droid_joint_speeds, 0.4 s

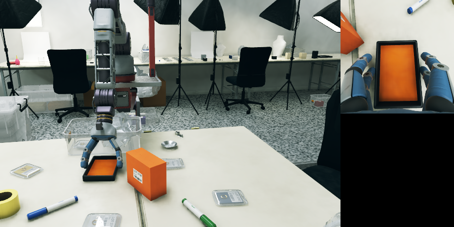R joints 8 60 104 4 -18 88, 930 -99 34, 55 -10 -83, -18 -98 0, 110, tips 18 -65 149, 18 61 150, -18 62 149, -18 -62 150. Torso joints 440. Camera 1871 -37 512, -94 19 -30, 20 98 0

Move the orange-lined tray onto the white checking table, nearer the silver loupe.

[0.00, 0.01, -0.01, 0.00, 0.00, 0.00, 0.22, 0.000, 0.005, 0.000, 0.000, -0.003, -0.002, 0.000, -0.001, -0.002, 0.000, 0.002, -0.002, 0.000]
